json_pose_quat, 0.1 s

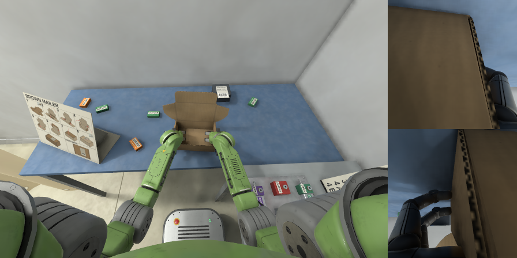R 556 -140 21, 63 0 -78, 1 100 1, 6, tips 19 -7 127, 18 15 128, -18 13 128, -18 -9 130. L 568 90 20, 61 1 -79, 1 100 2, 5, tips 18 15 129, 18 -7 126, -18 -9 127, -18 13 129. Base. Head -2 56. Camera 100 -2 772, 56 -2 -83, -3 -100 0
{"right": {"position": [0.556, -0.140, 0.021], "rotation": [0.332, 0.006, 0.943, 0.001], "gripper": 0.006, "thumb": [0.019, -0.007, 0.127], "index": [0.018, 0.015, 0.128], "middle": [-0.018, 0.013, 0.128], "ring": [-0.018, -0.009, 0.130]}, "left": {"position": [0.568, 0.090, 0.020], "rotation": [0.322, 0.008, 0.946, 0.009], "gripper": 0.005, "thumb": [0.018, 0.015, 0.129], "index": [0.018, -0.007, 0.126], "middle": [-0.018, -0.009, 0.127], "ring": [-0.018, 0.013, 0.129]}, "base": [0.000, 0.000, 0.000], "head": [-0.033, 0.978]}

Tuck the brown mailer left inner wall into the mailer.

{"right": {"position": [0.555, -0.140, 0.013], "rotation": [0.330, -0.003, 0.944, -0.001], "gripper": 0.000, "thumb": [0.019, -0.006, 0.126], "index": [0.018, 0.005, 0.123], "middle": [-0.018, 0.005, 0.124], "ring": [-0.018, 0.008, 0.120]}, "left": {"position": [0.567, 0.088, 0.017], "rotation": [0.326, 0.013, 0.945, -0.002], "gripper": 0.000, "thumb": [0.019, 0.007, 0.125], "index": [0.018, -0.001, 0.124], "middle": [-0.018, -0.001, 0.123], "ring": [-0.018, 0.000, 0.122]}, "base": [0.000, 0.000, 0.001]}
